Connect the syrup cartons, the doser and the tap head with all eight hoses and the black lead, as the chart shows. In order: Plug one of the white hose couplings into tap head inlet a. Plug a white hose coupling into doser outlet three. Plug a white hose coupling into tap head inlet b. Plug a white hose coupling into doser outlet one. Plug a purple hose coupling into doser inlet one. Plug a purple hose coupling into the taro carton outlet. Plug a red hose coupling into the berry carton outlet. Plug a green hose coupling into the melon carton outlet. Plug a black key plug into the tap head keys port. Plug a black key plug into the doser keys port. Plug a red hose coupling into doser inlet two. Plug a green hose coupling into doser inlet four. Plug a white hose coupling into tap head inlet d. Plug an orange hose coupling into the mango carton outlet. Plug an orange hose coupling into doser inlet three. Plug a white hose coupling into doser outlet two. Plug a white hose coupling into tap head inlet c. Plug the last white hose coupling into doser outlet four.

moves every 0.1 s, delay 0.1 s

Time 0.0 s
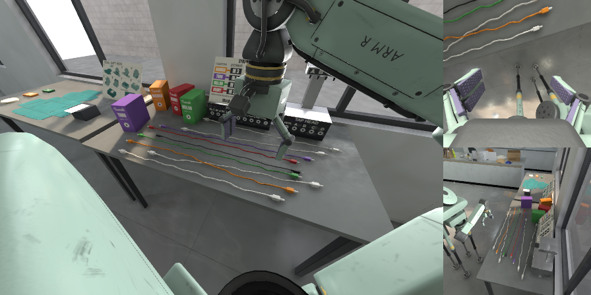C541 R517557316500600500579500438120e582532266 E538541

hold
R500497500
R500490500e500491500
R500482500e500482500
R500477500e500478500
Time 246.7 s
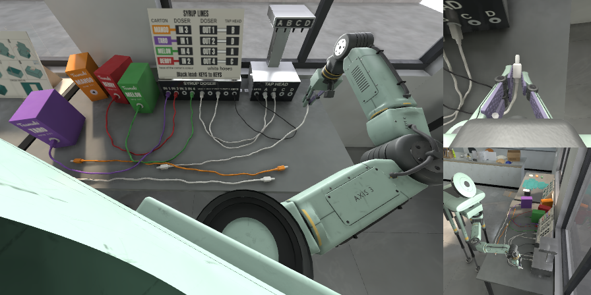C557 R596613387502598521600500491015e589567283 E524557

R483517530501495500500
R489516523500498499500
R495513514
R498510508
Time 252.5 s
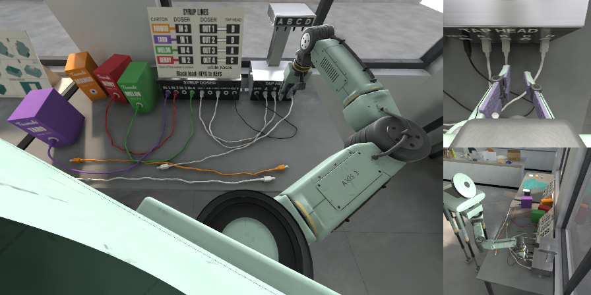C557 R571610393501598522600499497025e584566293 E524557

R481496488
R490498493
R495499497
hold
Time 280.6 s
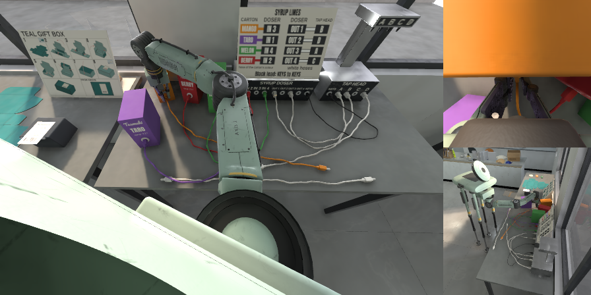C557 R429620406493598520594500535015e505568338 E524557

hold
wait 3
R499500501
R499500502
R498501504
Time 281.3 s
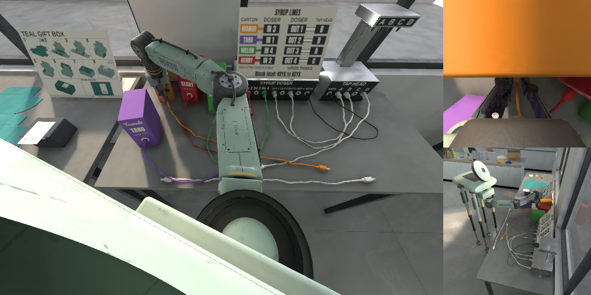C557 R429620406493598520594500535015e504568338 E524557

R498501506501500501500
R498502507502500501500
R498503508
R498502509
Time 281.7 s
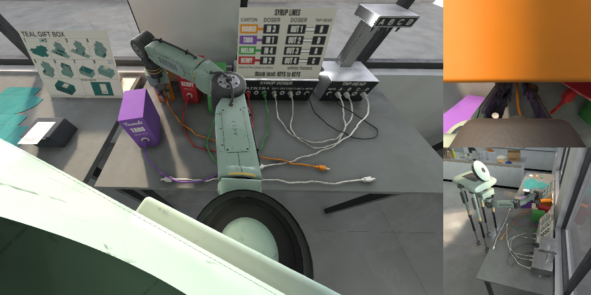C557 R429620407493598520594500535015e503568338 E524557

R498502509
R498502508
hold
hold
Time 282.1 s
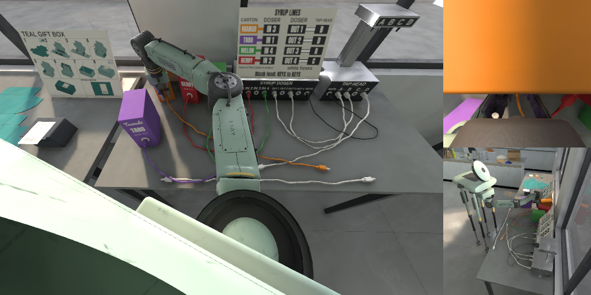C557 R428621409493598520594500535015e501569338 E524557

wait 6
R500501502
R500500501500500500500
R501499500
R501499499
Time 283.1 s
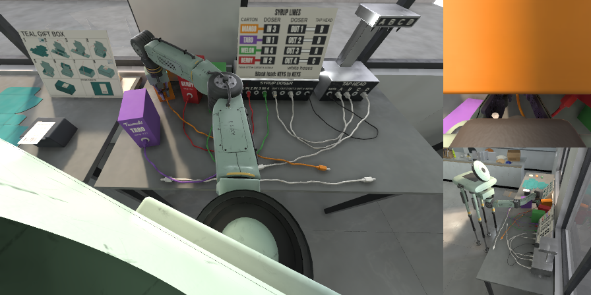C557 R428621409492598520594500535015e501569338 E524557

hold
hold
R500499500
hold
hold
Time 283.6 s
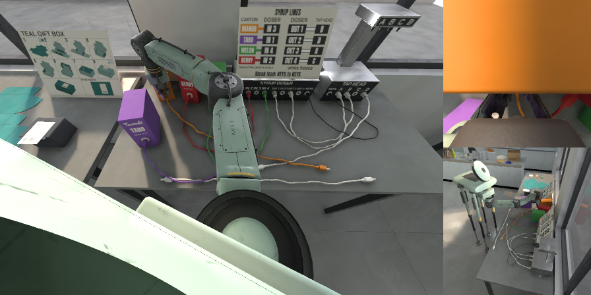C557 R428621409492598520594500535015e502569338 E524557

hold
R501500500500500500510
hold
hold
hold
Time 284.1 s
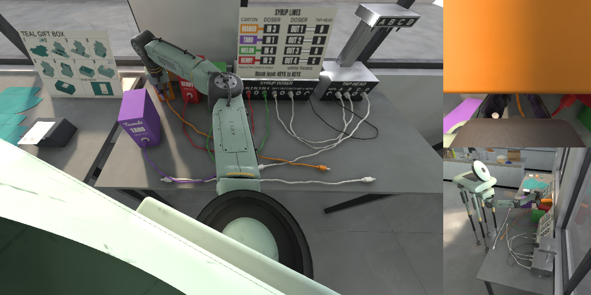C557 R428620409492598520594500535022e502569338 E524557

hold
hold
R501494497
R503488492
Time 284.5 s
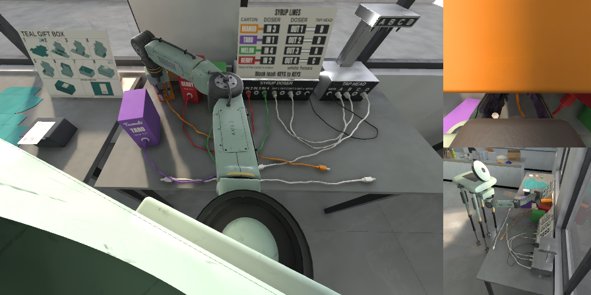C557 R428620409492598520594500535025e502569338 E524557

R506484484500501500500
R509483478
R510487476500501500500
R513493477499503500500
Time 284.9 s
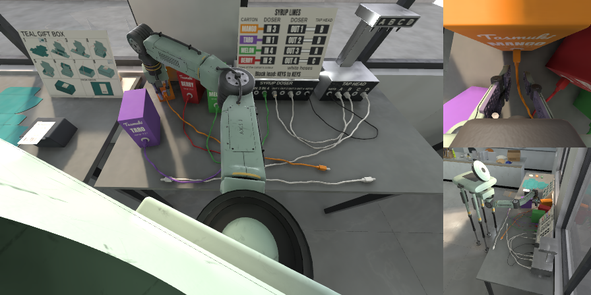C557 R431613401492597521594500534025e508566338 E524557

R523497476499506500500e533496496
R534499473499509500500e542493493
R545499470499512500500
R551500468499515500500
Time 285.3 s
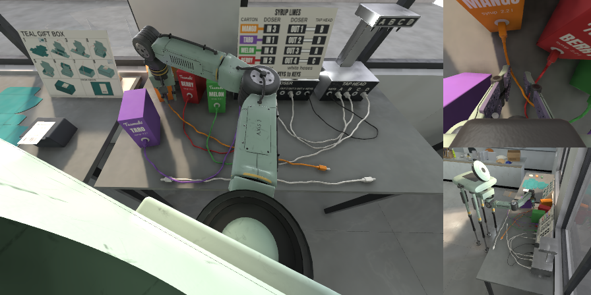C557 R443612390494597522597500524025e523563336 E524557

R555501468499519500500e552498482
R557502469499521500500e550495478
R556501470499522500500e546497476
R557501470498523499500e545498473
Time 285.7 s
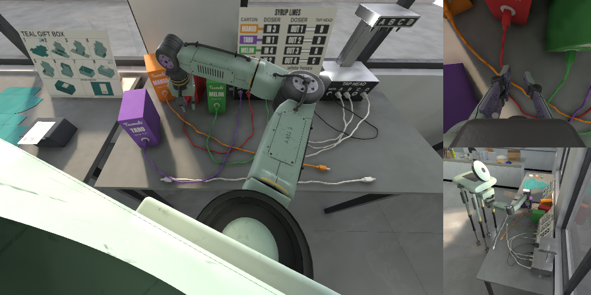C557 R470612374501597523600501491025e552562325 E524557

R557501471498523499500e541497471
R557502472499523499500e541498467
R558502472499523500500e541501463
R557501472499523500500e538499460
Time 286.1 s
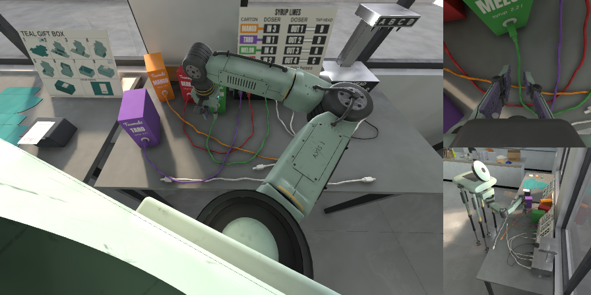C557 R491613363508597521593501463025e566561314 E524557

R558501472499523500500e536499456
R558501472499523500500e533500453
R557502473499523499500
R557502473499523499500
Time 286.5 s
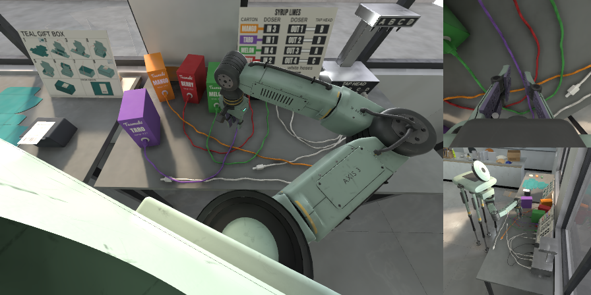C557 R516613350514598517575501433025e583562295 E524557

R558502473499523500500e523497445
R559502472499523500500e517483440
R557502473499522499500e512485443
R557503473499523499500e510497445
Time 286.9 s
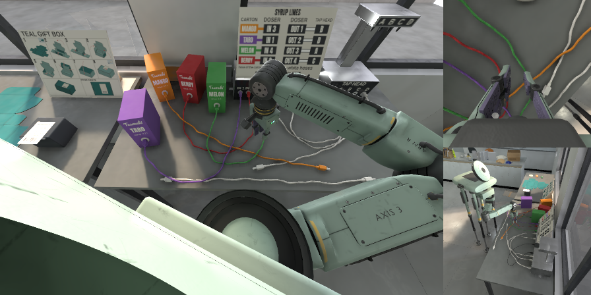C557 R542614338519598511548500412025e593560270 E524557

R558504473500523500500e506503447
R557504473500522500500
R557504472499522500500
R554505474499521499500e498504460
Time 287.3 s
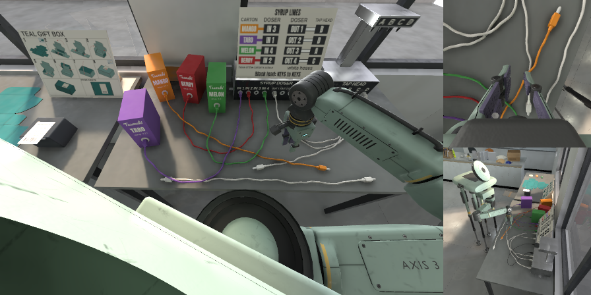C557 R567616326521598504515501401025e595560246 E524557

R550506476500519499500e496503465
R544506479500516499500e496504472
R534506483499512499500e497503479
R527506487499509499500e497501487
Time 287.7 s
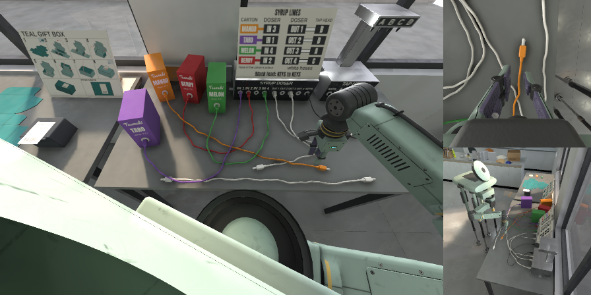C557 R588618316521598498488500401025e594563230 E524557

R517505491500506500500
R510503495500504500500
hold
R501501500
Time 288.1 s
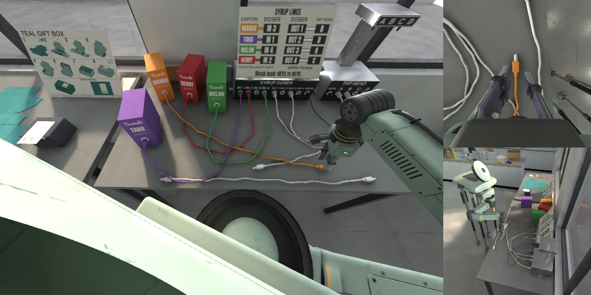C557 R595620312521598495479500402025e593564225 E524557

hold
hold
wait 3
R500504501
R501509502e501500502
